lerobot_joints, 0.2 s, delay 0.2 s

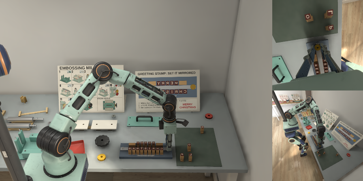R joints 29 59 -53 89 53 59 167, 287 -490 854, 0 0 -100, -99 -11 0, 23. Torso joints 357. Base. Camera -854 -426 2015, 81 7 -58, 5 -100 -4
{"j1.pos": 28.8, "j2.pos": 59.4, "j3.pos": -52.7, "j4.pos": 89.5, "j5.pos": 53.2, "j6.pos": 58.7, "j7.pos": 166.8, "grip.pos": 17, "t1.pos": 357.4, "forward.pos": 0.0, "left.pos": 0.0, "turn_left.pos": 0.0}

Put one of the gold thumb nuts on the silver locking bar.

{"j1.pos": 28.7, "j2.pos": 59.5, "j3.pos": -52.8, "j4.pos": 89.4, "j5.pos": 53.2, "j6.pos": 58.8, "j7.pos": 167.5, "grip.pos": 24, "t1.pos": 357.3, "forward.pos": 0.0, "left.pos": 0.0, "turn_left.pos": 0.0}
